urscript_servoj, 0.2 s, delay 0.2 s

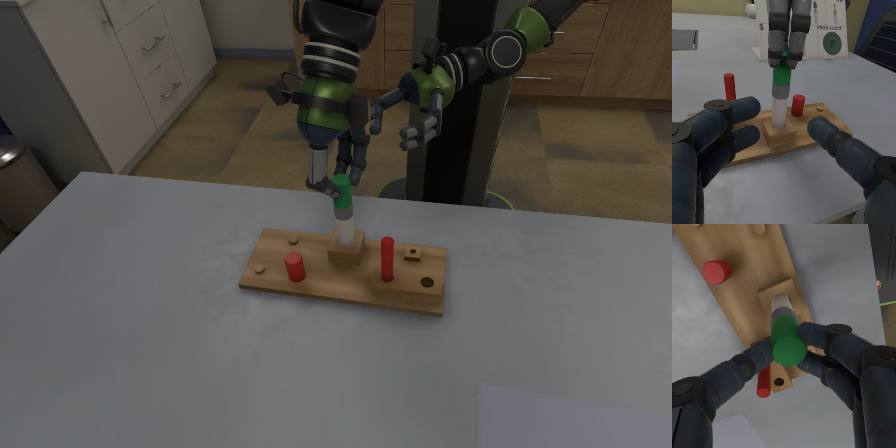R joints -24 19 78 -18 -65 -148, 592 -19 160, -7 1 -100, -99 9 7, 14, tips 0 -15 144, 12 17 146, -12 15 146. L joints -34 -21 85 136 -24 -45, 447 3 150, 97 -18 -16, -18 -98 0, 34, tips 0 26 145, 12 -25 147, -12 -25 147. Torso joints 738. Base. Camera 978 182 520, -62 -34 -71, -41 91 -8
servoj([-0.4218, 0.3302, 1.3527, -0.3158, -1.1386, -2.5756]) # right
rq_move(227) # right
set_thumb([0.000, -0.015, 0.144]) # right
set_index([0.012, 0.017, 0.146]) # right
set_middle([-0.012, 0.015, 0.146]) # right
servoj([-0.5932, -0.3599, 1.4870, 2.3815, -0.4261, -0.7928]) # left
rq_move(186) # left
set_thumb([0.000, 0.026, 0.145]) # left
set_index([0.012, -0.025, 0.147]) # left
set_middle([-0.012, -0.025, 0.147]) # left
set_torso([0.738])
set_base([0.000, 0.000, 0.0000])

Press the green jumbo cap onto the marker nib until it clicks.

servoj([-0.4210, 0.3268, 1.3500, -0.3149, -1.1373, -2.5757]) # right
rq_move(254) # right
set_thumb([0.000, -0.007, 0.140]) # right
set_index([0.012, 0.010, 0.144]) # right
set_middle([-0.012, 0.008, 0.144]) # right
servoj([-0.5912, -0.3590, 1.4890, 2.3730, -0.4249, -0.7836]) # left
rq_move(187) # left
set_index([0.012, -0.026, 0.146]) # left
set_torso([0.737])
set_base([0.000, 0.000, 0.0001])
